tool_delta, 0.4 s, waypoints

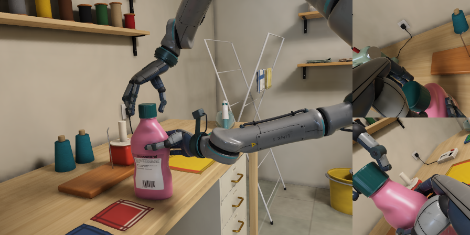R -78 211 785, -98 16 10, 10 1 100, 60, tips 14 11 123, 21 85 123, 4 86 123, -13 85 119, -28 81 107. L -89 115 785, 1 100 0, 99 -1 16, 64, tips 15 -8 122, 21 -87 123, 4 -87 123, -12 -87 120, -28 -88 105. Camera 369, -1 18 98, 100 6 0

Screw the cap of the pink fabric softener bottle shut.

R500500500501499498486t499537489i500477498m500484497r500493500 L501503500501499431499t500500500i500500500m500501500r500501500l500500500
